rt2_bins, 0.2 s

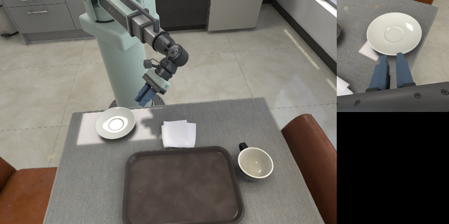R 347 549 68, 78 -20 -60, -18 -98 10, 17. Camera 713 1043 706, -47 -45 -76, -66 75 -4

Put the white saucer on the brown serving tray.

0 125 121 130 173 122 104 210
